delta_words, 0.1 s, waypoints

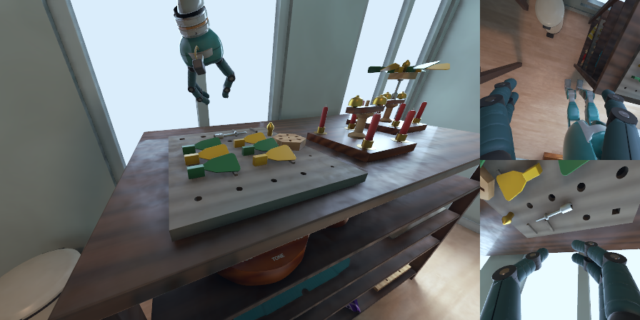R -68 23 471, 13 81 57, -98 18 -4, 35, tips 0 -27 146, 12 26 147, -12 26 147. L -413 -130 74, 0 100 0, 82 0 57, 126, tips 0 75 145, 12 -74 147, -12 -74 147. Base. Head -35 25. Camera 170, 0 42 91, 100 0 0

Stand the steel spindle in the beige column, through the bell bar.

R right 4 down 7 away 2 tipnear 2 ccw 21 tipright 5 close 1t500500500i500500500m500500500 L right 0 tipaway 0 B500500500 E501500
